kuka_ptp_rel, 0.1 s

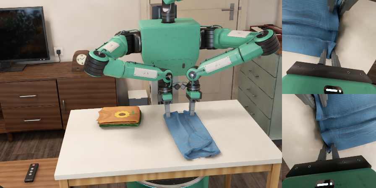R joints 93 24 -115 135 65 -72 26, 359 -54 795, 14 6 -99, 99 -2 14, 17. L joints 101 24 -123 136 66 -63 27, 357 72 795, 13 -7 -99, -99 0 -13, 17. Torso joints 555. Base. Camera 1918 -319 1586, -92 8 -39, 10 99 -3

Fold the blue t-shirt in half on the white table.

R: PTP_REL {A1 -0.01, A2 0.07, A3 -0.01, A4 -0.31, A5 0.19, A6 0.19, A7 -0.40}
R: GRIP(10.8)
L: PTP_REL {A1 0.02, A2 -0.01, A3 0.04, A4 -0.25, A5 0.20, A6 0.10, A7 -0.28}
L: GRIP(11.2)
